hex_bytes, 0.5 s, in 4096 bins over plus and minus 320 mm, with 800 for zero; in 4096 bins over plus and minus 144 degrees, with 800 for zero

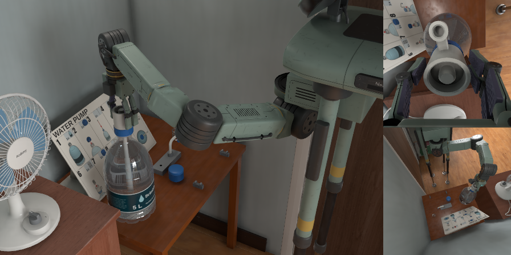R -220 748 1168, -1 100 0, 75 1 -66, 68. Base. Camera 1124, -1 56 83, 100 1 0

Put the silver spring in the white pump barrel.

8007FF7998008008006A6800800800
